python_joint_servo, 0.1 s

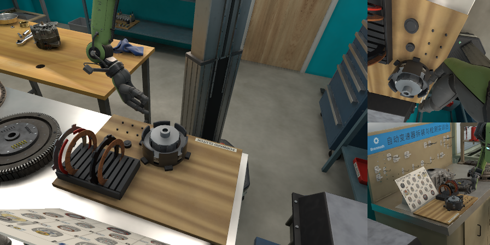R joints -65 46 64 53 -144, 48 -464 146, 94 32 -11, -15 11 -98, 33, tips 15 16 127, 16 81 128, 5 47 97, -10 40 66. Torso joints 920. Base. Camera 594 -754 617, -57 49 -66, 60 80 7
arm.servo_j([-1.131, 0.802, 1.112, 0.919, -2.507])
arm.gripper.move(0.033)
arm.move_thumb(0.015, 0.016, 0.127)
arm.move_index(0.016, 0.081, 0.128)
arm.move_middle(0.005, 0.047, 0.097)
arm.move_ring(-0.010, 0.040, 0.066)
torso.move(0.920)
base.move(0.000, 0.000, 0.000)

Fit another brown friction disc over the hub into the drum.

arm.servo_j([-1.132, 0.802, 1.115, 0.915, -2.507])
arm.gripper.move(0.096)
arm.move_thumb(0.015, -0.012, 0.123)
arm.move_index(0.024, 0.106, 0.124)
arm.move_middle(0.006, 0.105, 0.125)
